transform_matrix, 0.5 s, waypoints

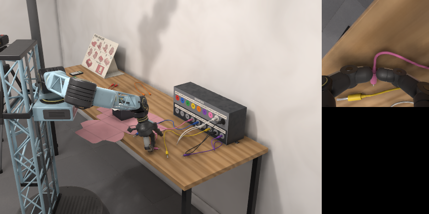R 586 -84 7, 28 -1 -96, 19 98 5, 5, tips 0 -17 158, 30 123 159, 0 11 160, -30 121 160. Base. Camera 611 -1929 1112, 1 91 -42, 100 -1 0
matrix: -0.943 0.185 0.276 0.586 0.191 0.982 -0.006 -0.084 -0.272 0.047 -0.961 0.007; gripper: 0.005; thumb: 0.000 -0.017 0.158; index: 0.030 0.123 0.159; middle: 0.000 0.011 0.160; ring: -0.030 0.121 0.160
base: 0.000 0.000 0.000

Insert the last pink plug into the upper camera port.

matrix: -0.943 0.186 0.276 0.586 0.191 0.981 -0.006 -0.084 -0.272 0.047 -0.961 0.016; gripper: 0.001; thumb: 0.000 -0.009 0.154; index: 0.030 0.115 0.164; middle: 0.000 0.000 0.154; ring: -0.030 0.111 0.168
base: 0.000 0.000 0.001
